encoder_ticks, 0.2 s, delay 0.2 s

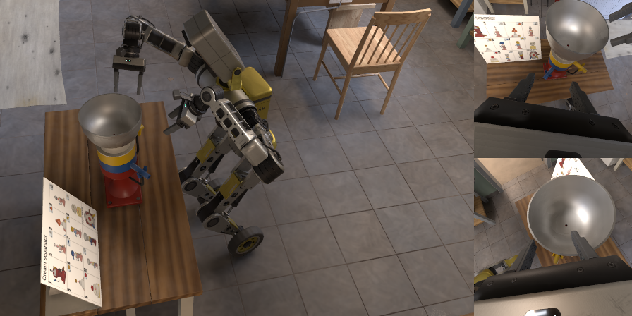R joints 114 46 -70 107 -70 82 11, 416 -90 500, 35 51 -78, 85 -53 4, 70. L joints 135 59 -82 125 -68 79 39, 350 132 506, 54 -40 -74, -59 -81 1, 70. Torso joints 307. Base. Camera 802 1161 1643, -39 -53 -76, -86 50 9
3341,2575,1255,3263,1251,2980,2169,70,3579,2723,1120,3472,1274,2944,2491,70,307,0,0,2048

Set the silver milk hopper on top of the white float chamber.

3384,2653,1235,3285,1190,3016,2303,70,3579,2723,1120,3472,1274,2945,2492,70,307,0,0,2048
